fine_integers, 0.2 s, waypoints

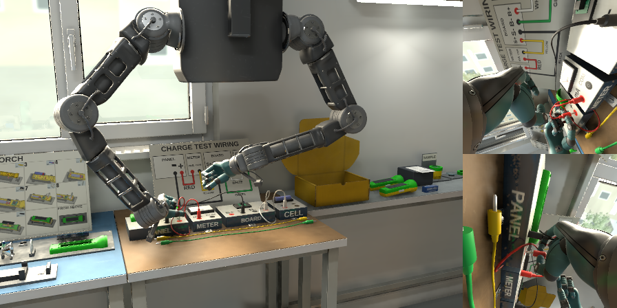R -60 -161 73, -37 86 -35, -93 -33 17, 0, tips 16 35 106, 21 56 109, 7 45 63, -10 44 55. L -66 -82 148, -4 -85 -52, 100 -5 -1, 13, tips 17 -27 107, 17 -67 108, 7 -43 74, -10 -40 66. Base. Camera 1320 -423 543, -93 30 -19, 31 95 -2
-5982,-16092,7312,-17314,13747,13562,25,1612,3502,10631,2110,5573,10869,682,4482,6266,-1015,4361,5489,-6586,-8194,14841,16413,15737,-9265,1262,1710,-2733,10670,1749,-6676,10789,655,-4313,7401,-986,-4002,6597,0,0,0

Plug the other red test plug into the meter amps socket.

-5982,-16092,7011,-17316,13741,13555,0,1865,4520,10187,2053,4568,10321,681,4473,6264,-1017,4364,5481,-6578,-8191,14835,16411,15737,-9265,1280,1716,-2735,10678,1751,-6670,10793,656,-4315,7413,-986,-4002,6608,0,-1,2
